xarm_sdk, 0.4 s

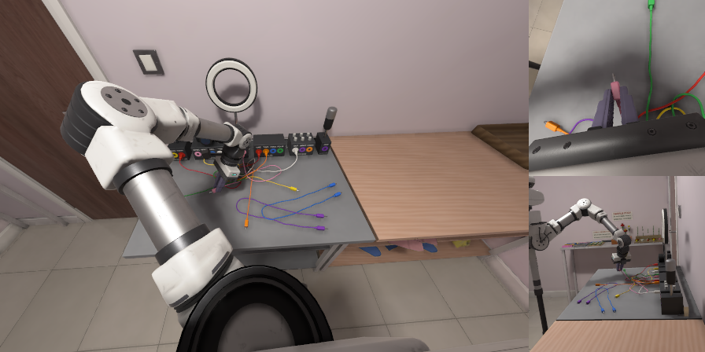R 692 133 875, -24 47 -85, 89 45 0, 12. Base. Camera 249 -7 1411, 67 -6 -74, -9 -100 0
arm.set_servo_cartesian([691.8, 132.6, 874.7, -179.9, -31.8, 117.0])
arm.set_gripper_position(91)
base.move(0.0, 0.0, 0.0)

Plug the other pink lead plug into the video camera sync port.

arm.set_servo_cartesian([718.1, 148.9, 897.2, -180.1, -32.0, 99.3])
arm.set_gripper_position(0)
base.move(0.2, 0.0, 0.0)
